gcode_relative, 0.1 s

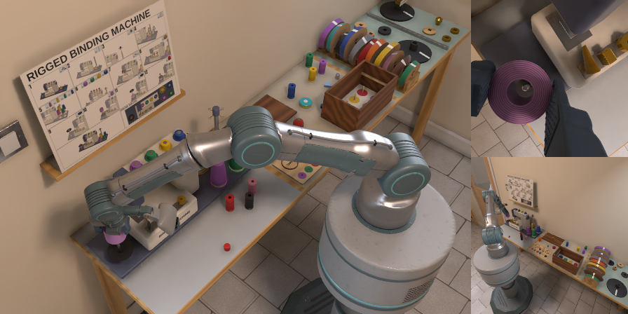R 367 630 161, 30 -18 -94, -54 -84 -1, 56. Base. Camera -488 799 1341, 58 -35 -74, -52 -85 0

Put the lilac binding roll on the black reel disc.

G91 G1 X0.0 Y0.0 Z-11.3 A0.0 B0.0 C0.0 S50.3
